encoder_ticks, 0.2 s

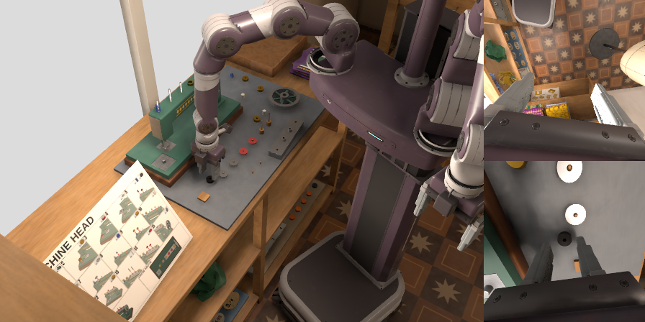R joints 22 67 21 87 1 4 -43, 402 -325 55, 1 0 -100, -34 94 -1, 40. L joints 36 -7 25 114 0 48 -36, 294 359 432, 0 0 -100, 0 100 0, 94. Torso joints 940. Base. Camera 946 574 1230, -41 -54 -73, -79 61 -1
2295,2808,2291,3034,2061,2099,1560,40,2461,1971,2333,3341,2049,2595,1634,94,940,0,0,2048

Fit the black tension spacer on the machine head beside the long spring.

2296,2835,2291,3011,2062,2095,1558,40,2461,1971,2333,3341,2048,2595,1635,94,940,0,0,2048
